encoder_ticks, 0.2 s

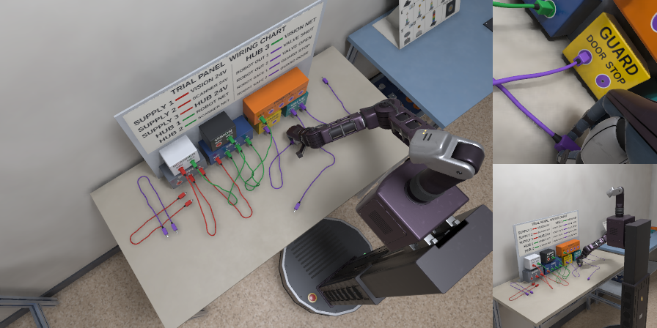R joints 52 27 -94 89 14 -63 77, 501 -55 14, 2 -11 -99, 99 13 1, 4, tips 13 26 105, 13 48 105, 5 37 54, -8 34 48, -18 33 44. Torso joints 802. Base. Camera 80 473 1322, 32 -22 -92, -58 -81 -1
2644,2355,979,3065,2211,1329,2926,4,13,26,105,13,48,105,5,37,54,-8,34,48,-18,33,44,802,0,0,2048

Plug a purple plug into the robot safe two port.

2671,2342,925,3061,2198,1336,2869,0,14,32,102,15,41,103,5,37,54,-8,34,48,-18,34,44,803,0,0,2048
